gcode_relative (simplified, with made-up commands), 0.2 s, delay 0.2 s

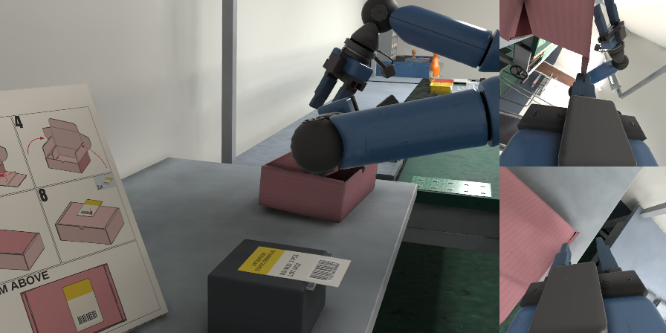R 564 -133 156, 45 12 -89, 75 -59 29, 50. L 420 94 179, 0 -100 0, 39 0 92, 2. Base. Camera 158 1086 358, 41 -87 -25, -90 -43 2

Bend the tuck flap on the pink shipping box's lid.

T1 G91 G1 X10.8 Y30.1 Z-6.5 A3.6 B3.2 C13.5 S55.4
T2 G91 G1 X0.5 Y-0.7 Z-1.2 A0.0 B-2.0 C0.0 S2.9
